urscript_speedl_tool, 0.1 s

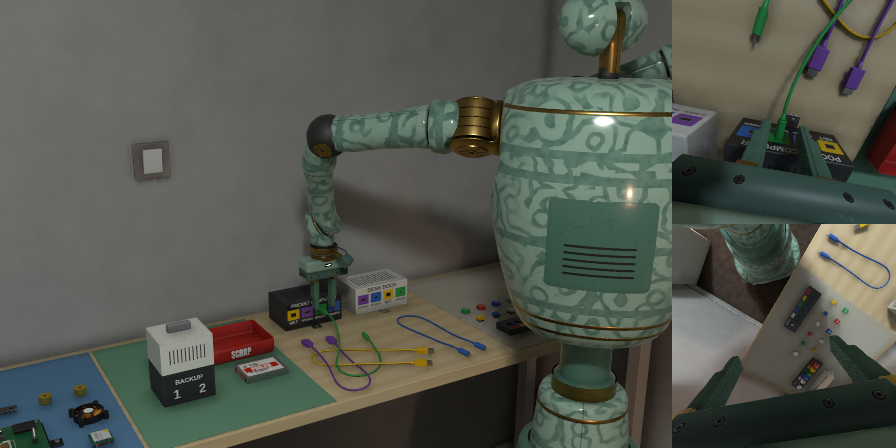R 532 447 1806, 0 100 0, -96 0 27, 110. L -38 746 1850, -1 100 1, -88 0 -48, 33. Base. Camera 812, 0 28 96, 100 1 0

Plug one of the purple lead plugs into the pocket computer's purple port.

speedl(in_tool([0.000, 0.000, 0.000, 0.00, 0.00, 0.00]), a=5) # right
rq_move(0) # right
speedl(in_tool([0.129, 0.133, -0.044, 0.04, 0.06, 0.23]), a=5) # left
rq_move(178) # left
set_base([0.000, 0.000, 0.00])
